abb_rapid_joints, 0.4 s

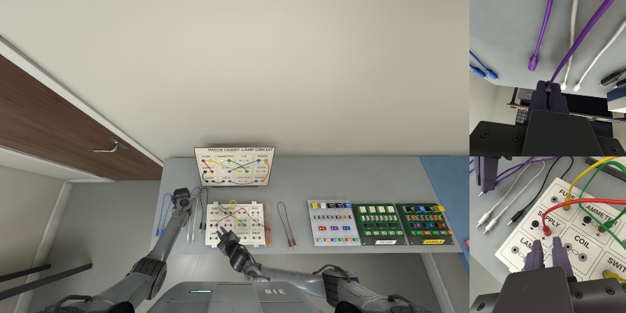R joints -5 19 -88 86 35 -29 13, 145 73 95, 45 46 -76, 72 -70 0, 17. L joints -5 6 -13 64 32 -101 -32, 184 296 46, -66 12 -74, -18 -98 -1, 10. Torso joints 729. Base. Head 0 69. Camera 216 0 1016, 36 0 -93, 0 -100 0
T_ROB_R: MoveAbsJ [-5.4,19.2,-87.8,86.3,34.5,-28.7,13.4], vmax, fine, tool0;
T_ROB_R: g_MoveTo 17.1;
T_ROB_L: MoveAbsJ [-5.4,6.4,-13.1,63.9,32.3,-101.0,-32.3], vmax, fine, tool0;
T_ROB_L: g_MoveTo 10.1;
Set_torso [729.0];
Set_base [0.0,0.0,0.0];
Set_head [-0.1,68.8];

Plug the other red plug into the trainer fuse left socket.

T_ROB_R: MoveAbsJ [-4.8,31.5,-88.6,111.2,36.5,-48.6,5.2], vmax, fine, tool0;
T_ROB_L: MoveAbsJ [-22.1,10.7,-14.9,97.5,38.5,-100.4,-32.9], vmax, fine, tool0;
T_ROB_L: g_MoveTo 0.2;
Set_base [0.1,0.0,0.0];
